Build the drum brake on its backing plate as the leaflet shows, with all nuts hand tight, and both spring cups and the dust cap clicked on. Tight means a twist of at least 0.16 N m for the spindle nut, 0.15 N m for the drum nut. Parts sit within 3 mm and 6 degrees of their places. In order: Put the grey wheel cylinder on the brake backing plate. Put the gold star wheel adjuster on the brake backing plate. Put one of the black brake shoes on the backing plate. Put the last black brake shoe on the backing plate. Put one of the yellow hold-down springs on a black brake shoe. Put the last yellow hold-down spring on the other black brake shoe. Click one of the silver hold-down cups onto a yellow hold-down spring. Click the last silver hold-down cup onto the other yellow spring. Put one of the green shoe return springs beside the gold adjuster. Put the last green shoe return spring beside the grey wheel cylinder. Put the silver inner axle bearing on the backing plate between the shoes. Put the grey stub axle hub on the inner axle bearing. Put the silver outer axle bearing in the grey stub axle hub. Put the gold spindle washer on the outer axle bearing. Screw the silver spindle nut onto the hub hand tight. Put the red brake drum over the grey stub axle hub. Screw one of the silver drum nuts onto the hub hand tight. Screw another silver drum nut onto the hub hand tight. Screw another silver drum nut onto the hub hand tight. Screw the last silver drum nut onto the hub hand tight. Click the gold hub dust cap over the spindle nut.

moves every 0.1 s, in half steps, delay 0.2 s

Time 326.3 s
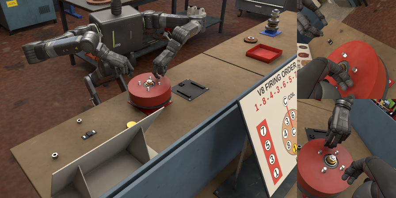C535 R470651521510599510599491491040t515520624i524574625m506574625r490540566l479539560e369625535 L516667545501600500587499549013t515467623i524439625m506439625r490460565l479461559e573628623

R477490504499540508500
R474490505499540508500
R476490506497540507500
R477488504498540506500
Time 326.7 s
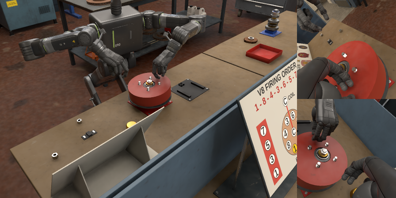C535 R465650521507599507593496464040t515520624i524574625m506574625r490540566l479539560e365623538 L516667545501600500587499549013t515467624i523439625m506439625r490460566l479461559e573628623

R477490504498540506500
R477490504498538506500
R476490506495538507500
R477490504495538507500
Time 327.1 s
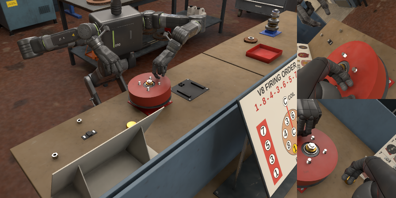C535 R460648521505600504580499440040t515520624i524574625m506574625r490540566l479539560e363622540 L516667545501600500587499549014t515468625i523438625m506439626r490460566l479461559e573628623

R479490504496536505500
R483492504497530503500e504484501
R488492504497522503500
R494496504499512504500
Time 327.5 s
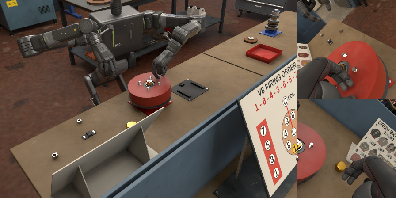C535 R455647521502600501561500421040t515520624i524574625m506574625r490540566l479539560e363620540 L516667545501600500587499549014t515468625i523438625m506439626r490460566l479461559e573628623

R499496504
hold
hold
hold
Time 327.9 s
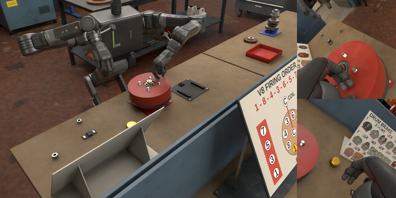C535 R453646521500600500553500415040t515520624i524574625m506574625r490540566l479539560e364618540 L516667545501600500587499549014t515468625i523438625m506439626r490460566l479461559e573628623

R501498503 L500500504
L501506503
L501512503
L501516503
L501522503
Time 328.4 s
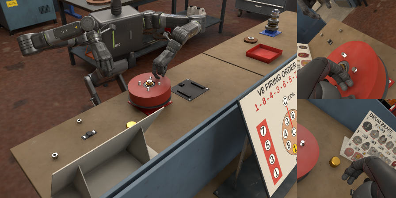C535 R453646521500600500553500415040t515520624i524574625m506574625r490540566l479539560e364618540 L516667545501600500587500549014t515468625i523438625m506439626r490460566l479461559e573628623

L501526503
L501528503t499500500
L501524503
L501524503
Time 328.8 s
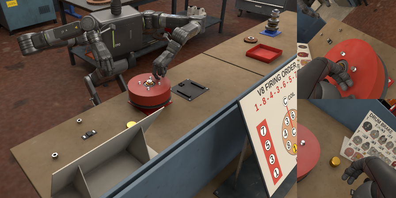C535 R453646522500600500553500415040t515520624i524574625m506574625r490540566l479539560e364618540 L516668545501600500587499550014t515468625i523438625m506439625r490460566l479461559e573629623

L501528503
L501530503
L503530503
L503532503t500497499i501499501m500498501
